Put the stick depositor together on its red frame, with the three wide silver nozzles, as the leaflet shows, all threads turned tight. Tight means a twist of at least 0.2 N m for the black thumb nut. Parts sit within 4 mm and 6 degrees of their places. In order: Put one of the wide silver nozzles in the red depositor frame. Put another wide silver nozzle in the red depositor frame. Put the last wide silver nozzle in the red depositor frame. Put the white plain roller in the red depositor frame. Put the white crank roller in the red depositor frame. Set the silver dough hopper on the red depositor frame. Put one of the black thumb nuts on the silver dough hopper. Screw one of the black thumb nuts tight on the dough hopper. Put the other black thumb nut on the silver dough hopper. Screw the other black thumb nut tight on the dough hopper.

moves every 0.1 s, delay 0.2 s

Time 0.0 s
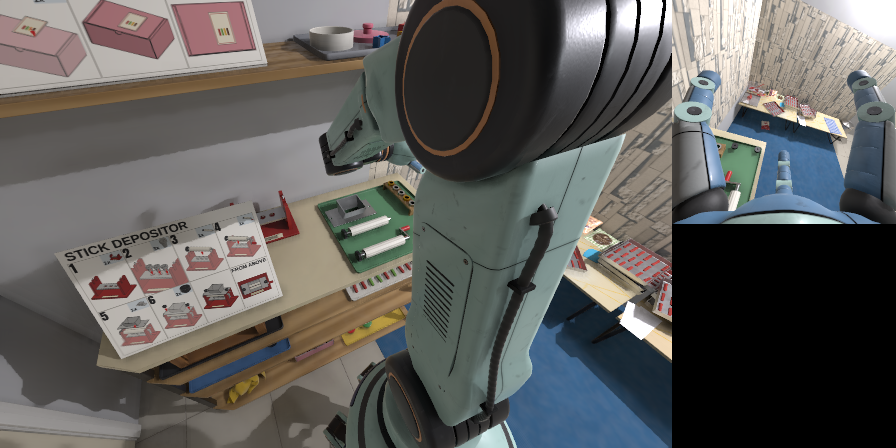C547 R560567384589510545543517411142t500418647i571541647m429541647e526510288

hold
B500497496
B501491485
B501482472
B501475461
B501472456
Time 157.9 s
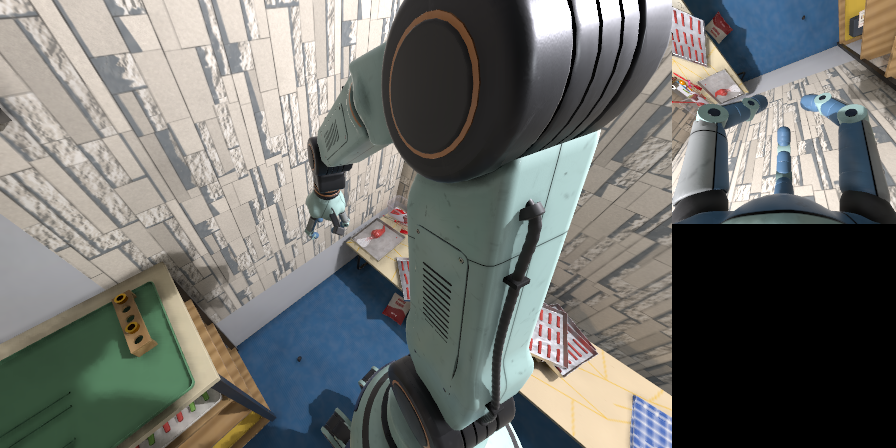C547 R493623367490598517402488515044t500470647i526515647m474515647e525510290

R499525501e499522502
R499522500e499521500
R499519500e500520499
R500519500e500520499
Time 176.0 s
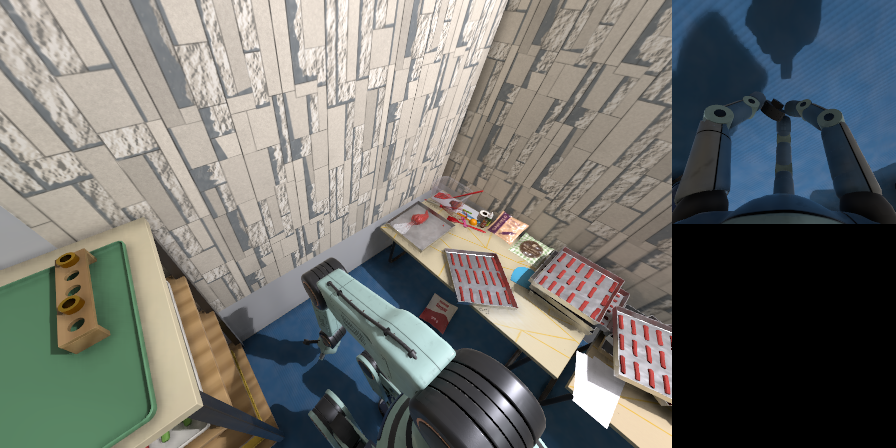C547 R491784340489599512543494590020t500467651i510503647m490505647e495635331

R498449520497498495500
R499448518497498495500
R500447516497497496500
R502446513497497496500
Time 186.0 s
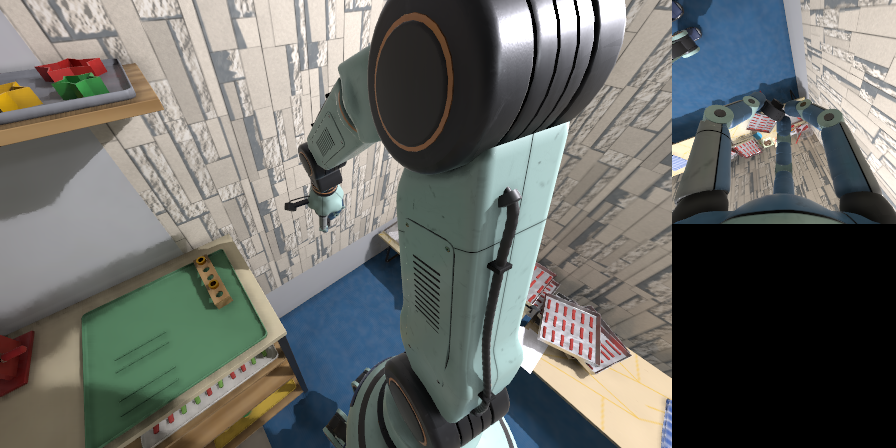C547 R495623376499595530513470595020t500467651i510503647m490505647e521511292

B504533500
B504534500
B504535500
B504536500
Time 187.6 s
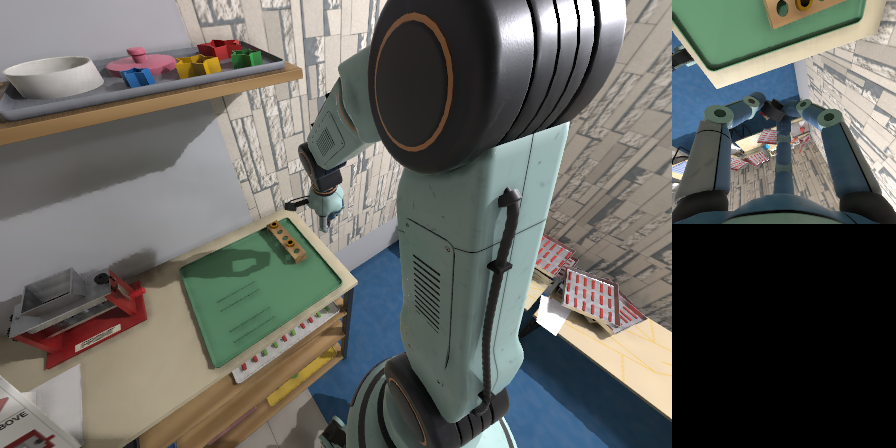C547 R495623376499595530513470595020t500467651i510503647m490505647e523511293

B505541500
B505541500
B505541500
B505540500
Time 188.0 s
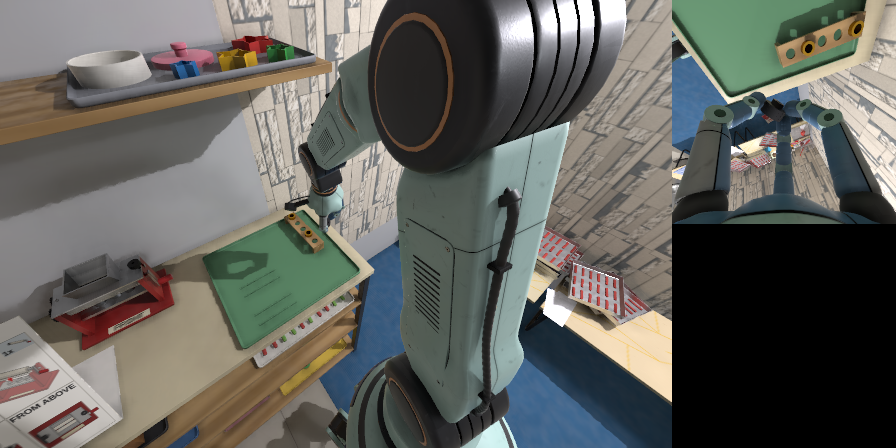C547 R495623376499595530513470595020t500467651i510503647m490505647e523511293

B505540500
B505540500
B505539500
B505538500
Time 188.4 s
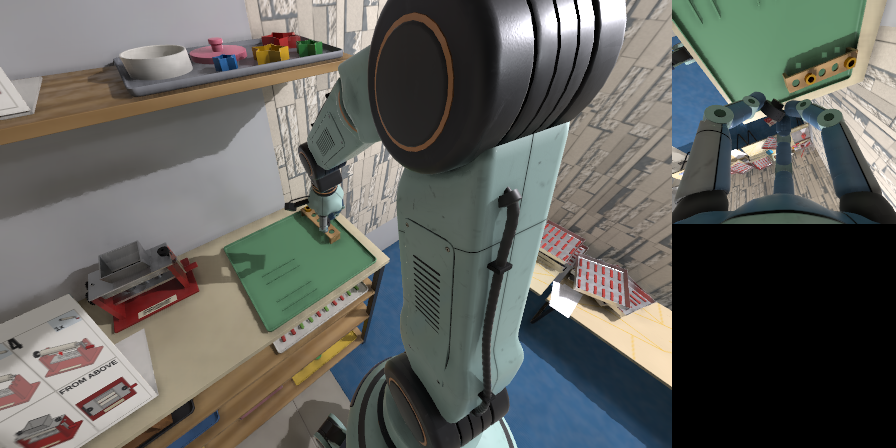C547 R495623376499595530513470595020t500467651i510503647m490505647e523511293

B504538500
B504537500
B504537500
B505536500
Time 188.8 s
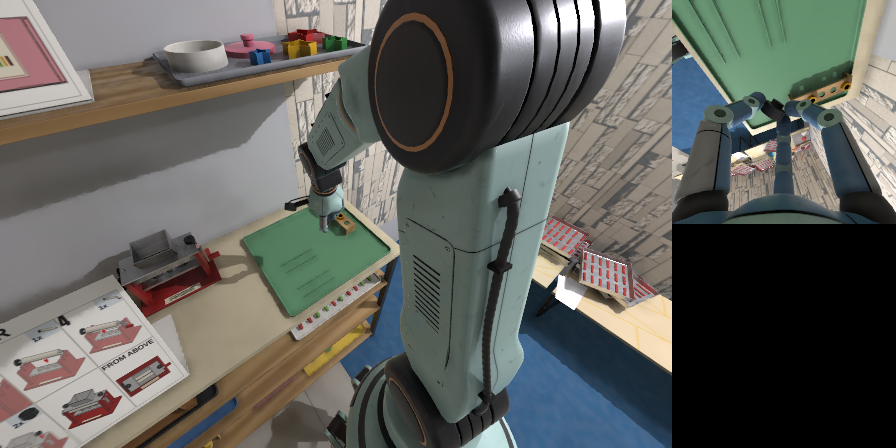C547 R495623376499595530513470595020t500467651i510503647m490505647e523511293

B505535500
B504533500
B504532499
B504532499
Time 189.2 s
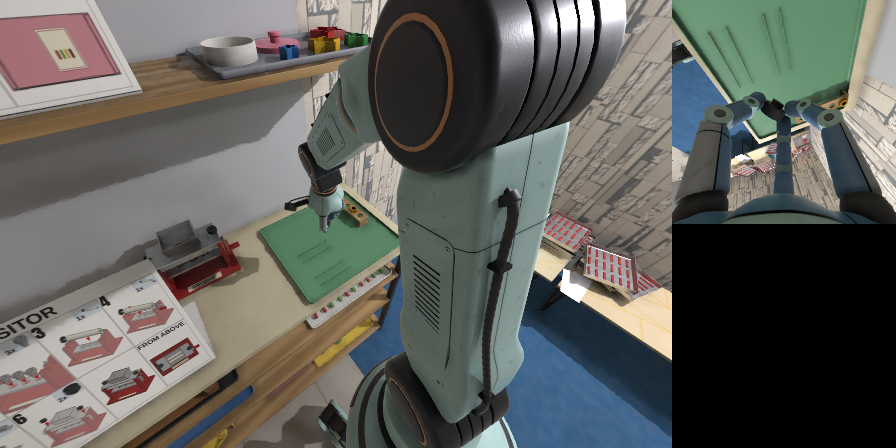C547 R495623376499595530513470595020t500467651i510503647m490505647e523511293

B504531500
B503530501
B503528500
B503527500
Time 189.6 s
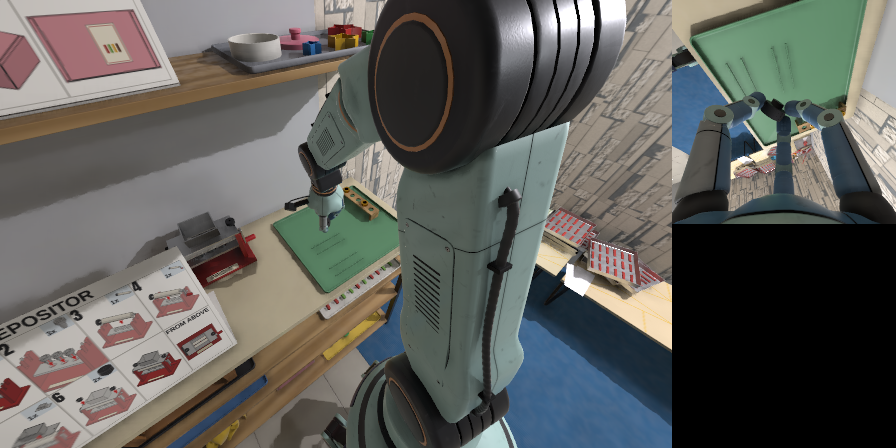C547 R495623376499595530513470595020t500467651i510503647m490505647e523511293

B503526500
B503524500
B503523500
B503522500
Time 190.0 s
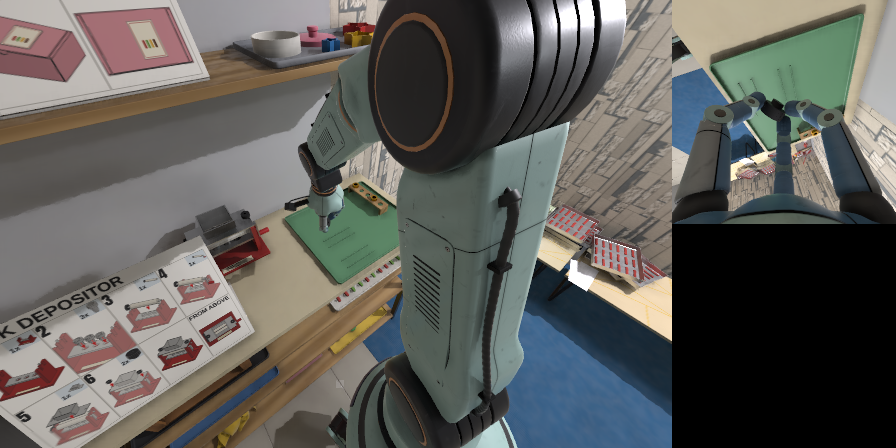C547 R495623376499595530513470595020t500467651i510503647m490505647e523511293

B503520500
B502518500
B502517500
B502516500
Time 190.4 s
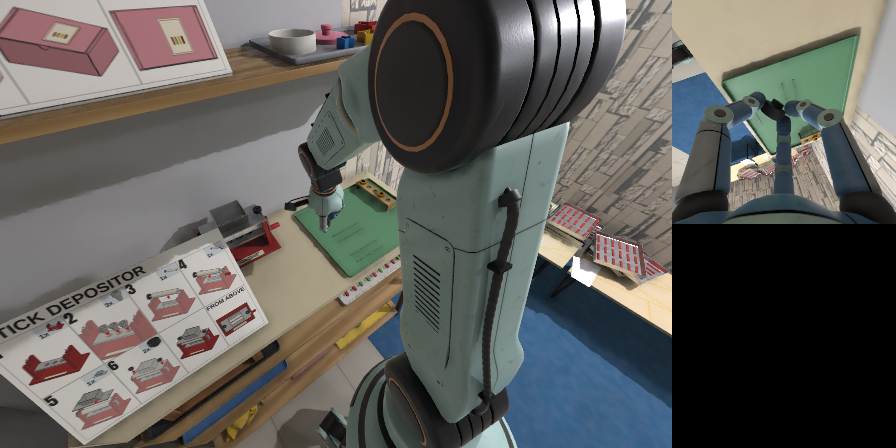C547 R495623376499595530513470595020t500467651i510503647m490505647e523511293

B502514500
B501513500
B501511500
B501509500
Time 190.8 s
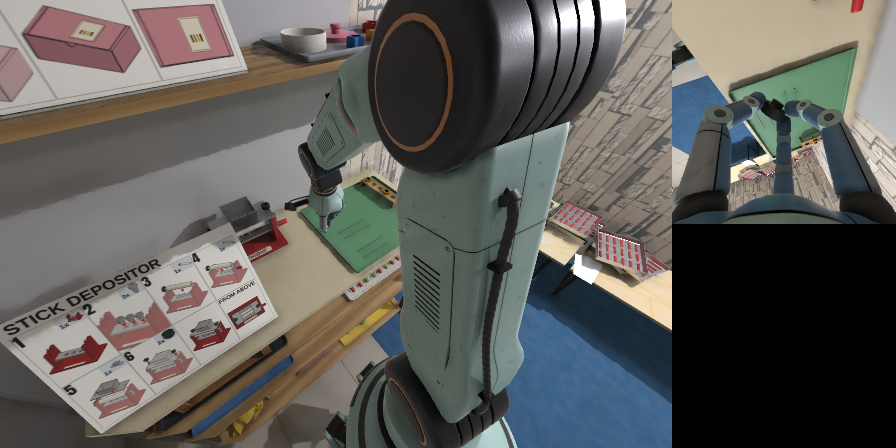C547 R495623376499595530513470595020t500467651i510503647m490505647e523511293

B501507500
B501506500
B501504500
hold
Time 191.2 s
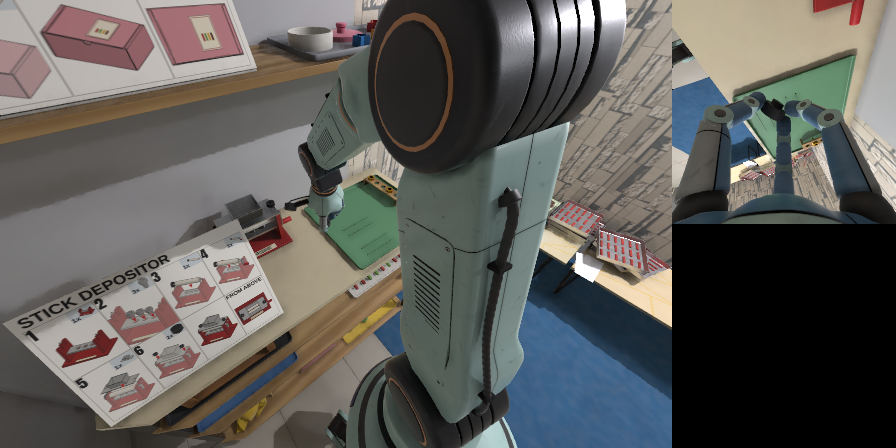C547 R495623376499595530513470595020t500467651i510503647m490505647e523511293

hold
hold
hold
hold
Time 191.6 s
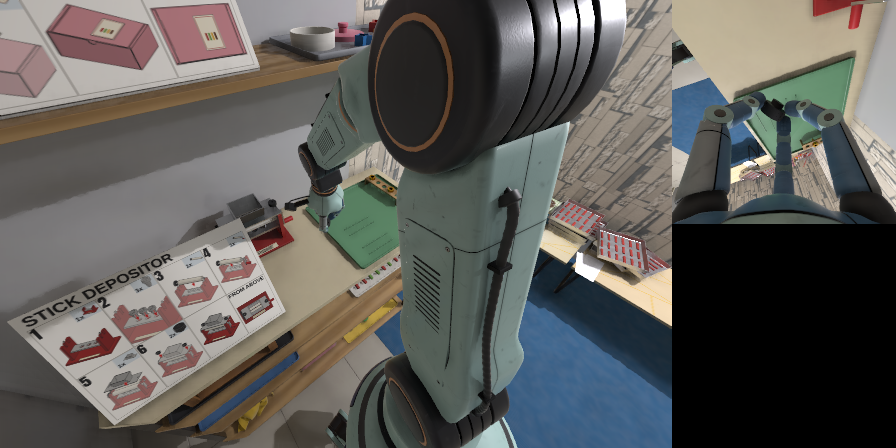C547 R495623376499595530513470595020t500467651i510503647m490505647e523511293

R503504509501497496500
R507509520502494492500
R509514529503492488500
R510516534504490485500
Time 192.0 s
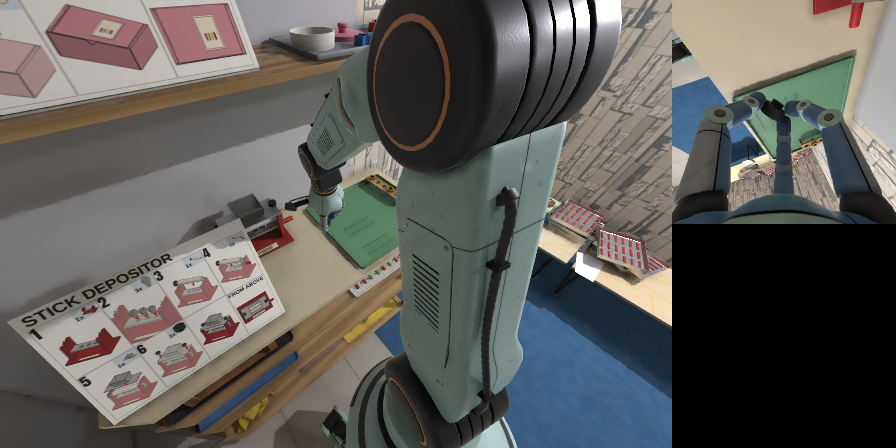C547 R495624378501595531510470595020t500467651i510503647m490505647e522512295

R511517536504489484500
R512517537503489483500
R512517538503489483500
R512518538502489483500
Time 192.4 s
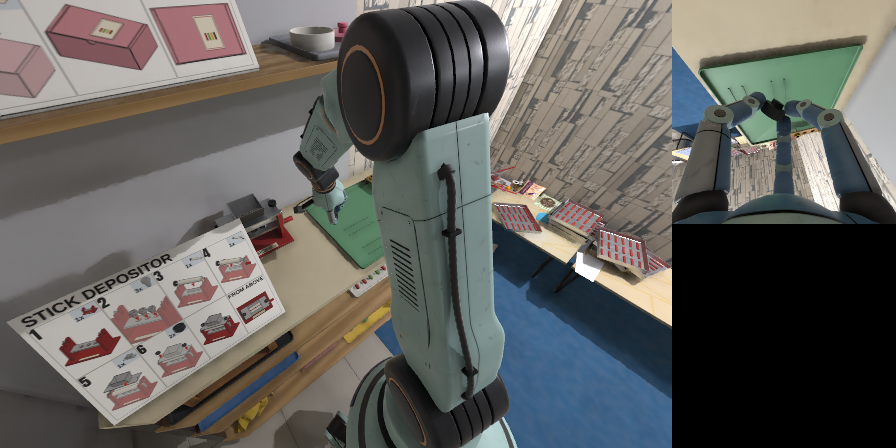C547 R500631391515592536490466593020t500467651i510503647m490505646e517518307

R511520537502489483500
R511521536502490483500
R512522537501490483500
R511522537500490482500
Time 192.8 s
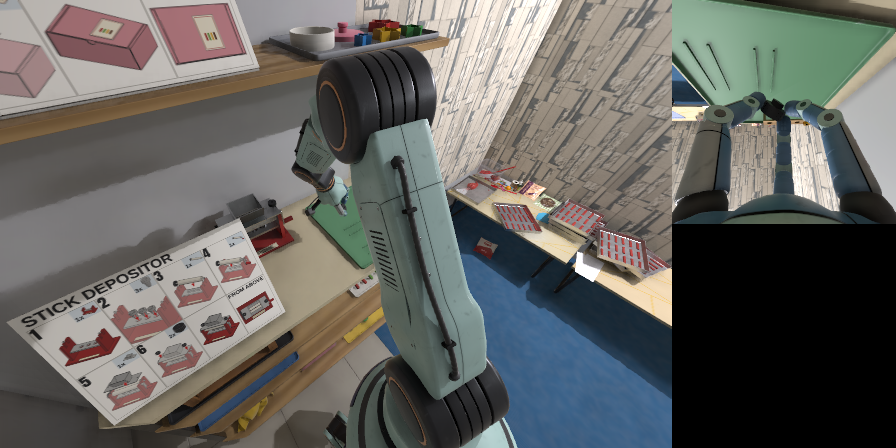C547 R506639408532585541467469589020t500467651i510503647m490505646e511528321

R511524537500491482500
R511525537500491482500
R510527533499492484500
R508530528499493486500
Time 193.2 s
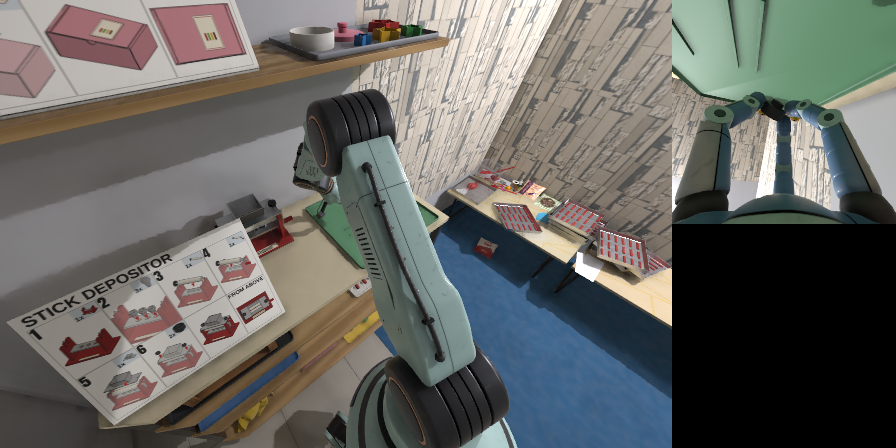C547 R511649424547575546448481583020t500467651i510503647m490505646e506543335

R505527517500496491500
R502521507
R500512501501499499500
R500504500
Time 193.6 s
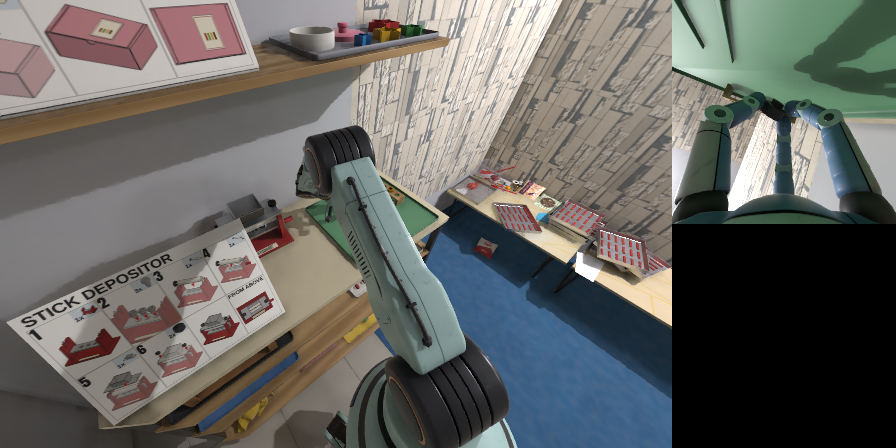C547 R515659435556567549439494579020t500467651i510503647m490505646e503560345

hold
hold
R500503500
R500506500
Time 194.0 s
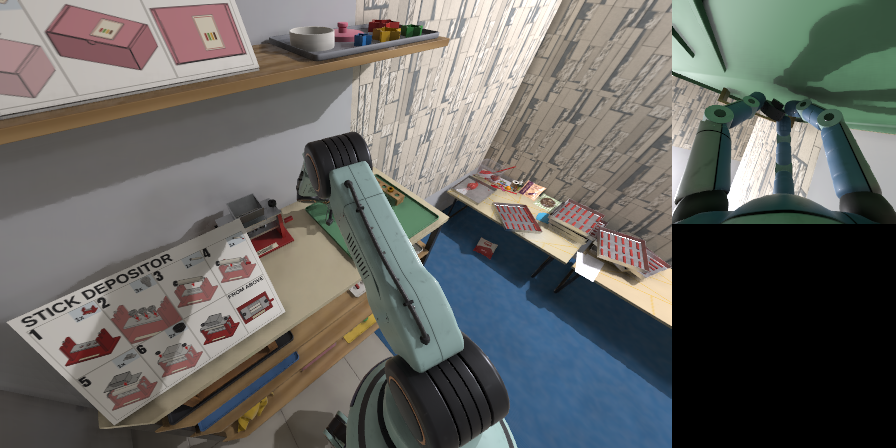C547 R515664436557565550438494578020t500467651i510503647m490505646e502562346

R500506500
R500504500
hold
hold
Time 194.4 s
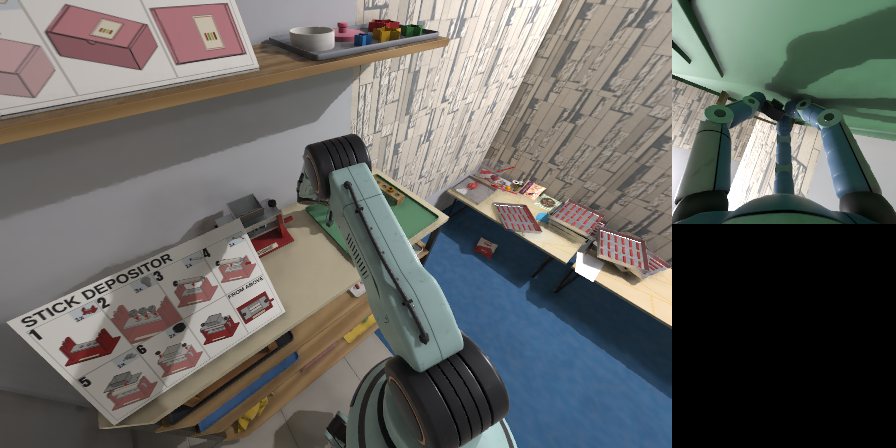C547 R516665436557565550438494578020t500467651i510503647m490505646e502564346

hold
Rt500497499i498501500m502499500
Rm503499500
Ri498502500m503500500
Rt500496499i499501500m502500500
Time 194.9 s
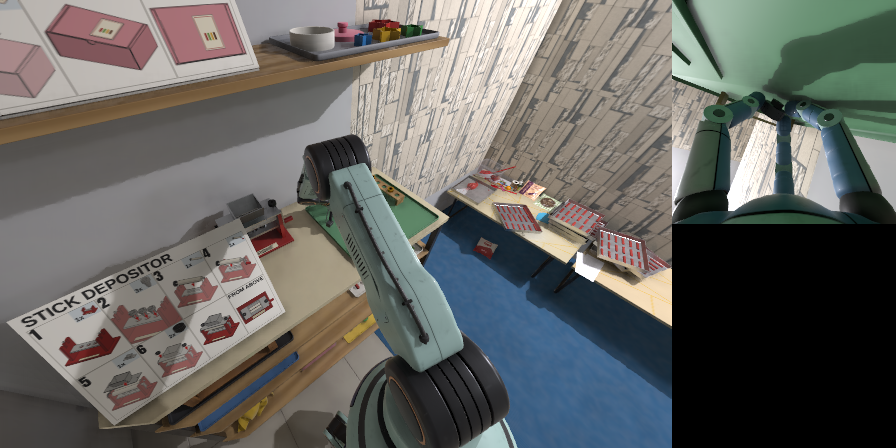C547 R516666436557565550438494578021t500466650i510504647m491505647e502564346

Rt500494500m499500500
Rt500494500m499500500
Rt500495500
Rt500499499
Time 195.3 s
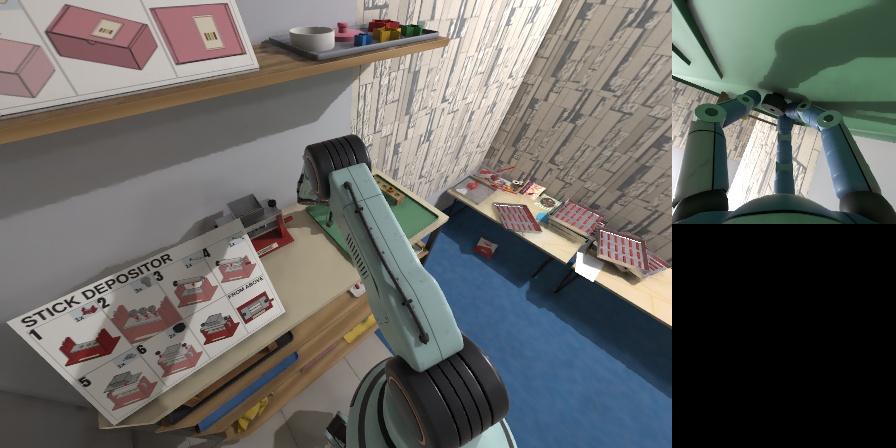C547 R516666436557565550438494578023t500460650i509505647m492505647e502564346

hold
Rt500501499
Rt500502499
Rt500502499
R499500500t500502499
R497496499t500502499
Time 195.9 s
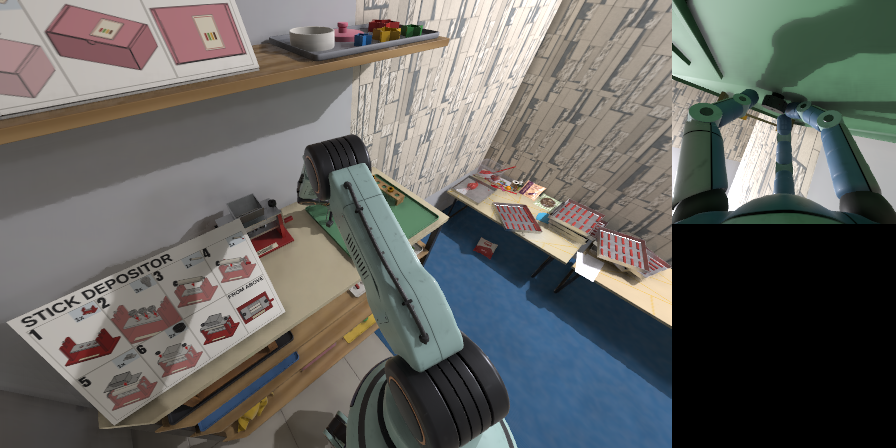C547 R516666436557565550438494578024t500459648i509505647m492505647e502564346

R494492497499500500500t500502499
R492487495496499502500
R491484493494498503500
R493486494494497503500
